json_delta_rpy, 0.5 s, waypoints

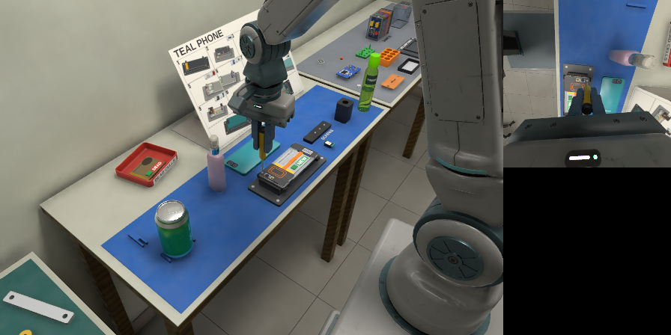R 449 -114 855, 0 0 -100, 100 10 0, 14. Base. Camera 120 431 1359, 41 -62 -67, -84 -55 0

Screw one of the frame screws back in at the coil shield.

{"arm": {"position": {"x": -0.4, "y": 0.6, "z": -4.8}, "rotation": {"roll": 0.2, "pitch": -0.1, "yaw": 31.7}, "grip": 0.00}, "base": {"forward": 0.1, "left": 0.0, "turn_left": 0.0}}
